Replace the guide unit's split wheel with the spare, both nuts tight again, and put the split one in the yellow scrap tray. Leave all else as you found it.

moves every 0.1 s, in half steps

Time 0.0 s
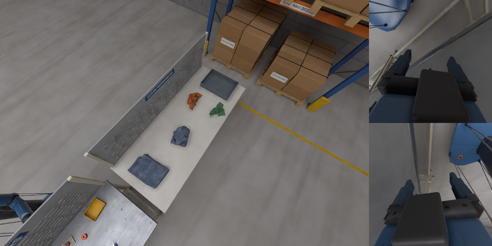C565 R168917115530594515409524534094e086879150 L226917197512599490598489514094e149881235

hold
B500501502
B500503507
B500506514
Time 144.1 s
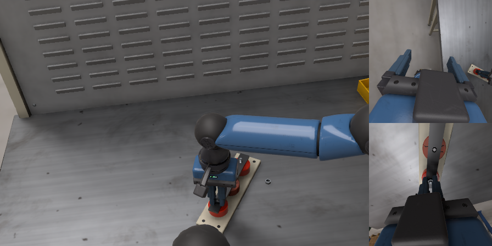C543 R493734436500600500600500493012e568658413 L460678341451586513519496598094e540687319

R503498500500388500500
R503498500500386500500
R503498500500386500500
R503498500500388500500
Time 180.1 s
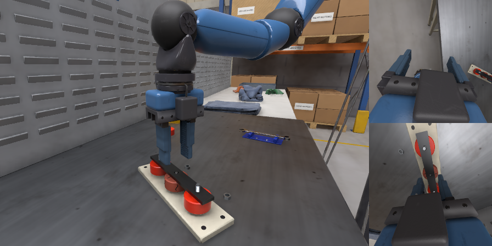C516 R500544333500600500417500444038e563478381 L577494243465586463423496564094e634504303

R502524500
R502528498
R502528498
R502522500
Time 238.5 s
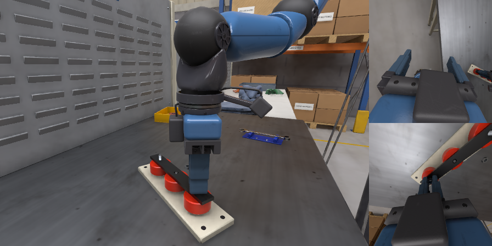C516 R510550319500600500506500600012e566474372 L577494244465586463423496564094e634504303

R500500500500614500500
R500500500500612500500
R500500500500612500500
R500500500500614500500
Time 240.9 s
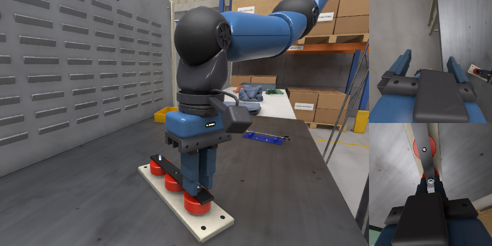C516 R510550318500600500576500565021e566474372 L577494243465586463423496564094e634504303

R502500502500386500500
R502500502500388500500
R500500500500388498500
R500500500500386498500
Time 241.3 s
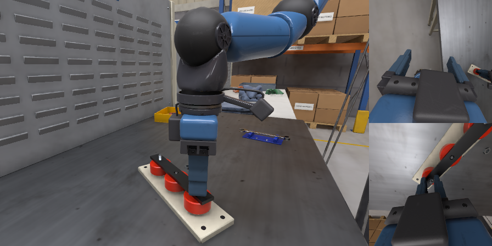C516 R510550318500600500500500600021e566474372 L577494244465586463423496564094e634504303

R500498500500386500500
R500500500500388500500
R500500500500388500500
R500498500500386500500
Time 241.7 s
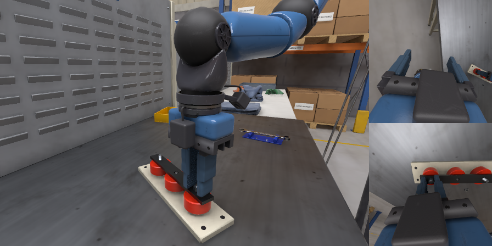C516 R510550318500600500423500564021e566474372 L577494243465586463423496564094e634504303

R502498500500386500500
R500500500500388500500
R500500500500388500500
R500498500500386500500
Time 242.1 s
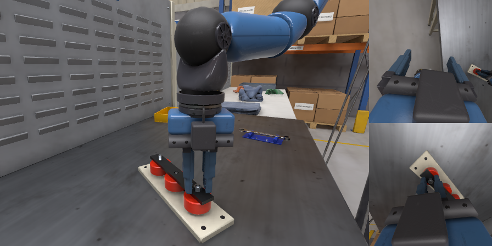C516 R510550318500600500402500482021e566474373 L577494243465586463423496564094e634504303

R502500502500386500500
R502500502500388500500
R500500500500388500500
R500500500500388500500
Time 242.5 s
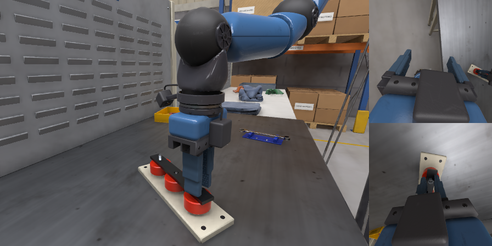C516 R510550319500600500450500413021e566474373 L577494244465586463423496564094e634504303

R500498500500396500479
R500498500500434500500
hold
hold
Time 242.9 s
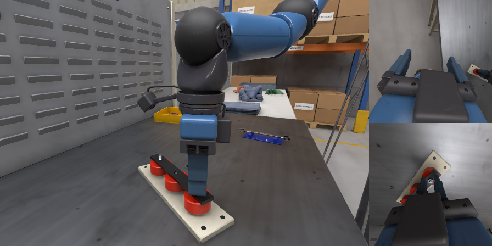C516 R510550318500600500488500401015e566474373 L577494243465586463423496564094e634504303

R500500500500500500500
hold
R500500500500508500500
R500500500500548500500
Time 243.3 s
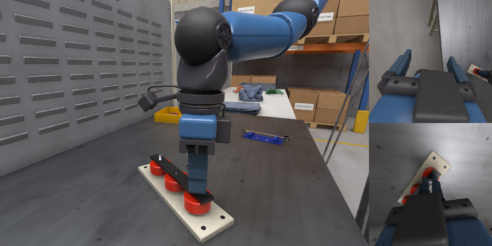C516 R510550319500600500481500402012e566474373 L577494244465586463423496564094e634504303

R500500500500592500500
R500500500500610500500
R500500500500612500500
R500500500500612500500
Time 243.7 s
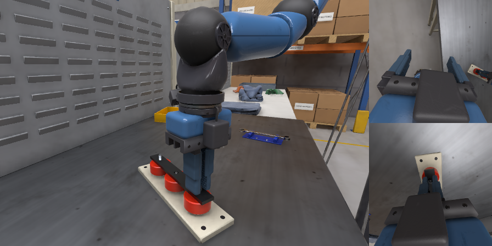C516 R510550319500600500414500448012e566474373 L577494244465586463423496564094e634504303

R500500500500612500500
R500500500500614500500
R500500500500614500500
R500500500500612500500
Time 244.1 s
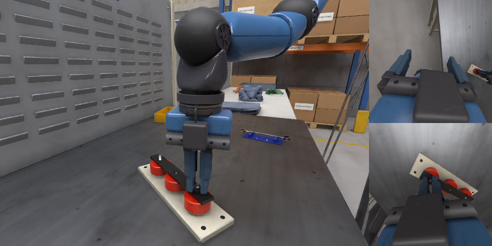C516 R510550319500600500405500533012e566474373 L577494244465586463423496564094e634504303

R500500500500612500500
R500500500500614500500
R500500500500614500500
R500500500500612500500
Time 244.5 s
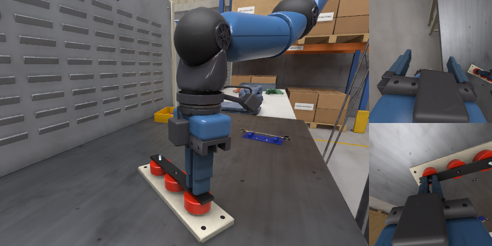C516 R510550319500600500464500593012e566474373 L577494244465586463423496564094e634504303

R500500500500612500500
R500500500500612500500
R500500500500612500500
R500500500500614500500
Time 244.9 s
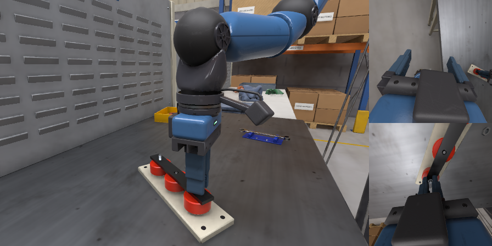C516 R510550319501600500548499588012e566474372 L577494244465586463423496564094e634504303

R500500500500614500500
R500500500500612500500
R500500500500612500500
R500500500500614500500
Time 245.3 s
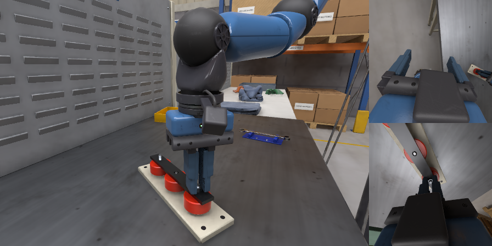C516 R510550319501600500598499519012e566474373 L577494244465586463423496564094e634504303

R500500500502614500500
R500500500502612500500
R500500500500604500500
R500500500500564502500
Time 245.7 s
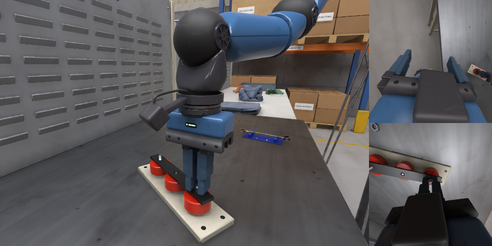C516 R510550319501600500582500443012e566474373 L577494243465586463423496564094e634504303

R500500500500522502500
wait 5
R500502500
hold
hold
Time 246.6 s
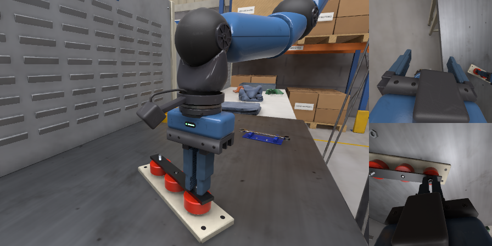C516 R510550319500600500580500440012e566474373 L577494244465586463423496564094e634504303

R500502500500500500510
R500502500500500500509
hold
hold
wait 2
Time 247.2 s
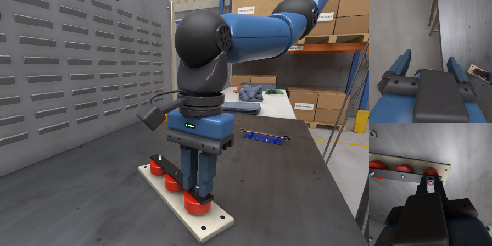C516 R510551319500600500580500440021e566474373 L577494243465586463423496564094e634504303

R500498500500474500500
R500498500500428500500
R500500500500396500500
R500500500500388500500
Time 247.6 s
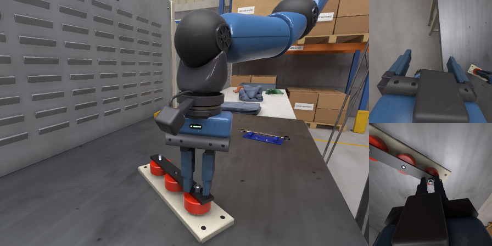C516 R510551318500600500599500484021e566474373 L577494244465586463423496564094e634504303

R500498500500388500500
R500500500500388500500
R502500500500386500500
R502498500500386500500
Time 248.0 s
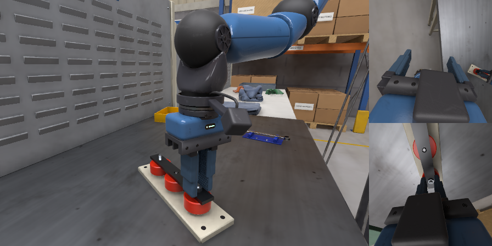C516 R510551318500600500576500565021e566474373 L577494243465586463423496564094e634504303

R500500500500388500500
R500500500500388498500
R500498500500388500500
R500498502500386500500
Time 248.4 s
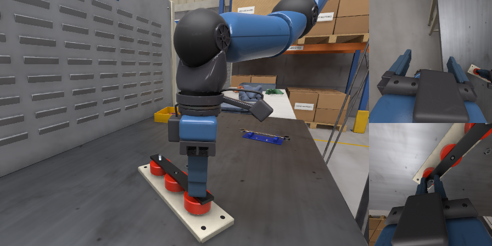C516 R510550318500600500500500600021e566474373 L577494243465586463423496564094e634504303

R502500502500386500500
R500500500500388500500
R500500500500388500500
R500498500500388500500
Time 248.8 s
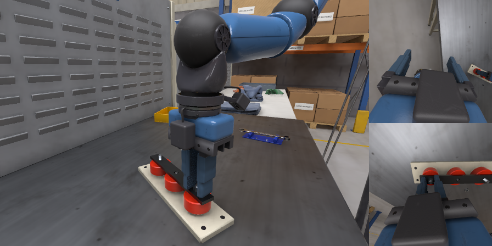C516 R510551318500600500423500564021e566474373 L577494244465586463423496564094e634504303

R500500500500386500500
R500500500500386500500
R500498500500388500500
R502500500500388500500
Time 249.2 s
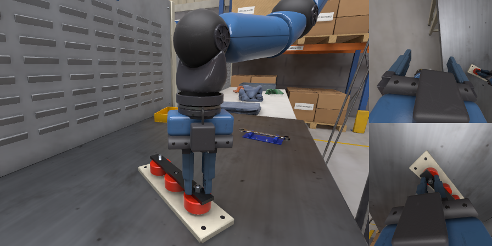C516 R510551318500600500402500482021e566474372 L577494243465586463423496564094e634504303

R502500500500386500500
R500500500500386500500
R500500500500388500500
R500498500500388500500
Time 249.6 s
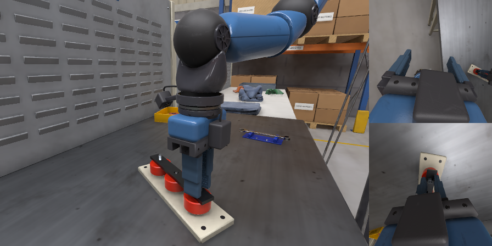C516 R510551318500600500450501413021e566473372 L577494243465586463423496564094e634504303

R500500502500412500479
R500500502500458500500
hold
hold
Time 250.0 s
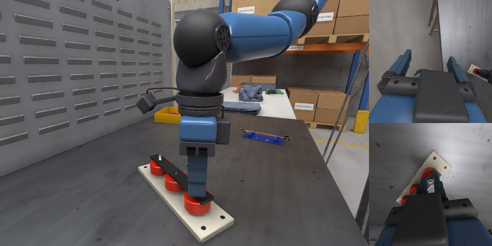C516 R510551319500600501489501401018e566473372 L577494243465586463423496564094e634504303

hold
hold
R502500500500526500500
R502500500500572500500
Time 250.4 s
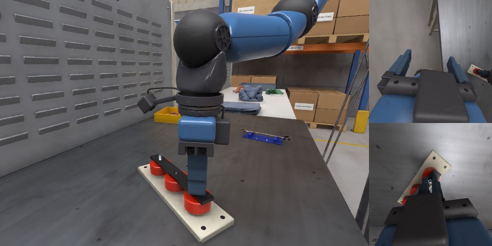C516 R510551319500600501480501402012e566474372 L577494243465586463423496564094e634504303

R502500500500604500500
R502500500500612500500
R500500498500612500500
R500500498500612500500
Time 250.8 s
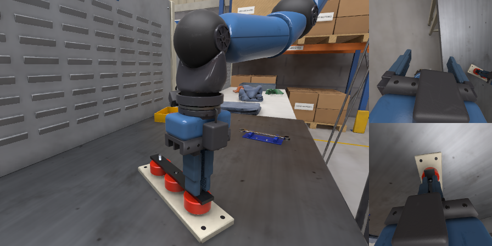C516 R510551319500600500414501448012e566474372 L577494244465586463423496564094e634504303

R500500498500614500500
R500500498500614500500
R500500498500612500500
R500500498500612500500
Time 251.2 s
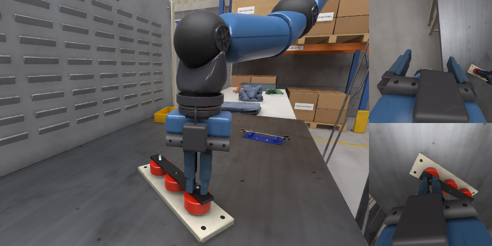C516 R510551319501600500405501532012e566474372 L577494244465586463423496564094e634504303

R500500498500614502500
R500500498500614502500
R500498500500612500500
R498500500500612500500
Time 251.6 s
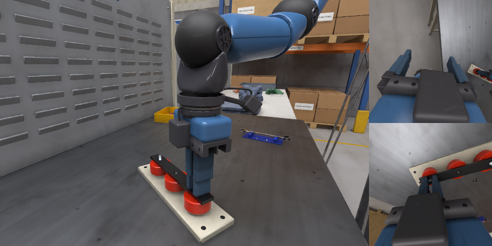C516 R510551319500600500464500593012e566474372 L577494244465586463423496564094e634504303

R498500500500614500500
R498500500500614500500
R498500500500612500500
R500500500500612502500
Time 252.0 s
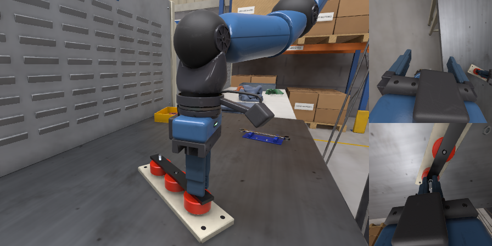C516 R510551318501600500548499588012e566473372 L577494243465586463423496564094e634504303

R500500500500614502500
R500498500500612500500
R500498500500612500500
R500498500500614500500
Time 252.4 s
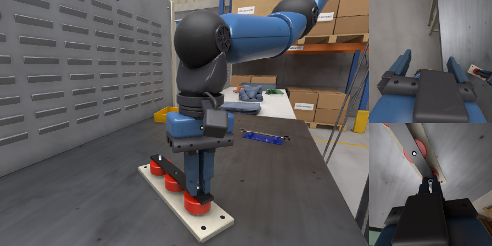C516 R510551318500600500598500519012e566474372 L577494243465586463423496564094e634504303

R500498500500614500500
R500498500500612500500
R500500500500588500500
R500500500500544500500
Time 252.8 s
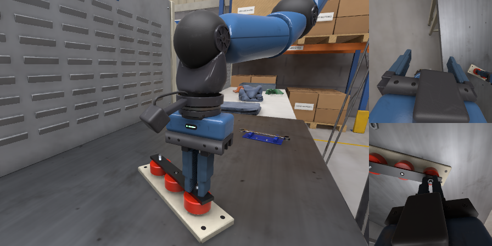C516 R510551318500600500583500444014e566474372 L577494243465586463423496564094e634504303

hold
hold
R502500502500500500513
hold
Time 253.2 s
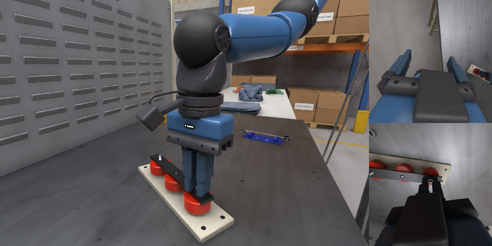C516 R510551318500600500580500440014e566474373 L577494243465586463423496564094e634504303

hold
hold
R500494500
R500480500500494500500
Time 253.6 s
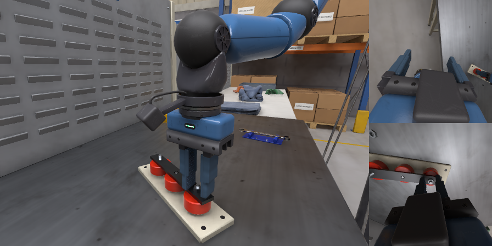C516 R510551319500600500580500440027e566474373 L577494244465586463423496564094e634504303

R499466504500480500500
R497464518500446500500
R497470536502412500503
R497480544500396500500
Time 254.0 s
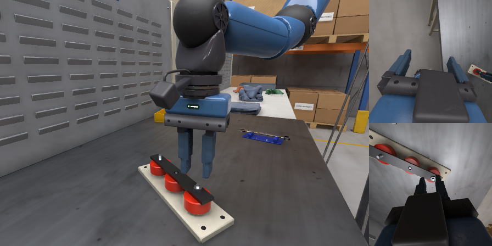C516 R509543323500600500597500476027e568479377 L577494243465586464423496564094e634504303

R497492546500394500500
R495498546500394500500
R495500544500394498500
R496500542502394500500
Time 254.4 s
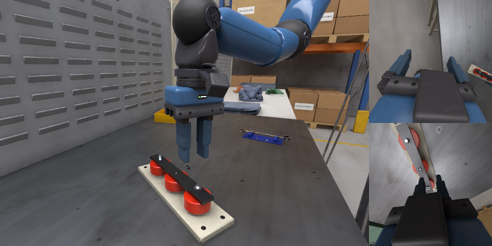C516 R508542333500600500584500555030e570484383 L577494244465586463423496564094e634504303

R496500540500394500500
R498500540500392500500
R496500540500392500500
R496500542502394500500
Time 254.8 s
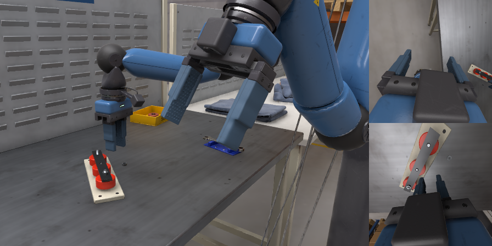C516 R455578450500600500537500593030e529524482 L502530339458586472439496579094e571539384

R505498540502394500500
R507502542500394498500
R505504542500392500500
R505510540500392500500
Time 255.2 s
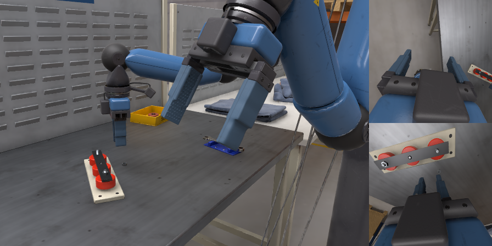C516 R456578459500600500457500590030e531527487 L502530339458586472439496579094e571539384

R505520538500394500500
R504532530500394500500
R503544522502398500500
R501544512502426500500
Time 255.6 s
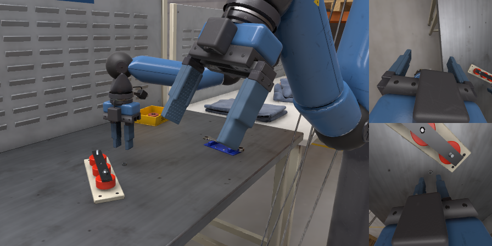C516 R457585466500600500405500531030e533528490 L502530339458586472439496579094e571539384

R500538502500458500500
R500520500500482500500
hold
hold
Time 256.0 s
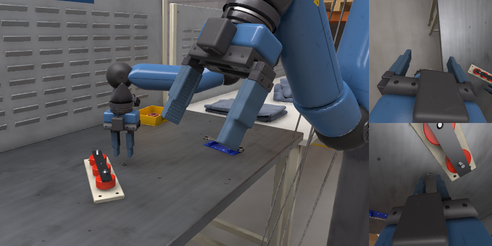C516 R457590467501600500401501512030e533528490 L502530339458586472439496579094e571539384

R502500500
hold
hold
R500508498
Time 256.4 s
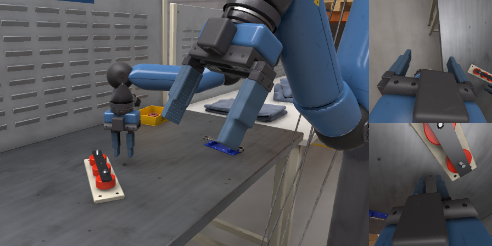C516 R457591467501600500401501513030e533528490 L502530339458586472439496579094e571539384

R502518498500502500500
R502524498
R502524500
R500518500
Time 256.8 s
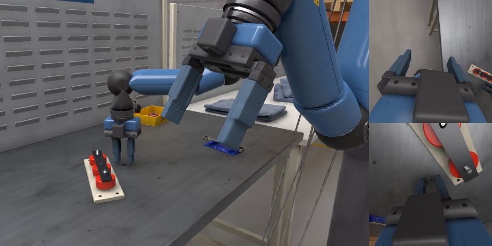C516 R458596466501600500401501513030e533528490 L502530339458586472439496579094e571539384

R500514500
R500508500
hold
hold
R502500500500502502470
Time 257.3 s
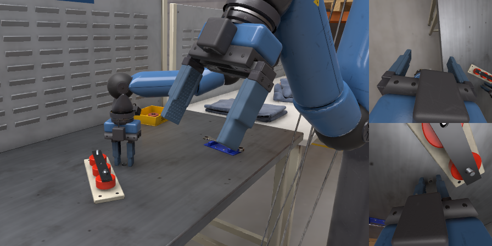C516 R458597466501600500401501513030e533528490 L502530339458586472439496579094e571539384

hold
R500500500500500500500
hold
hold
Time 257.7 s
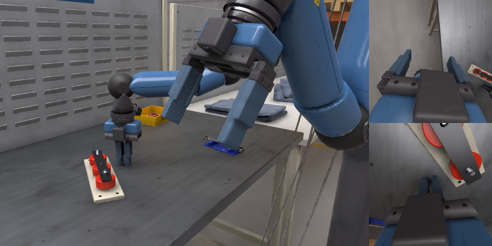C516 R458597466500600500401500514012e533528490 L502530339458586472439496579094e571539384

hold
hold
hold
R500480500500488500500
R500460500500472500500
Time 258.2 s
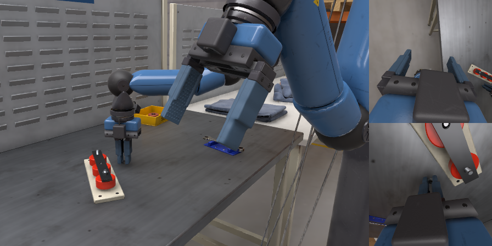C516 R457594466500600500400500507012e534528490 L502530339458586472439496579094e571539384

R500444500500442500500
R500436500500412498500
R490440497500398498500
R477448492500396500500
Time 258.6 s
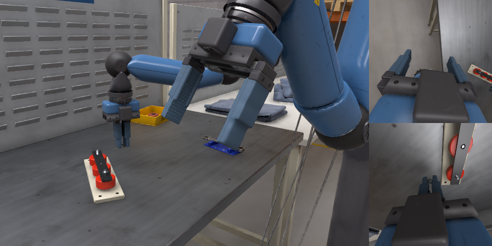C516 R456581466500600500418500443012e533528490 L502530339458586472439496579094e571539384

R463464486500396500500
R451482483500396500500
R443494480500396500500
R443504480500402500500
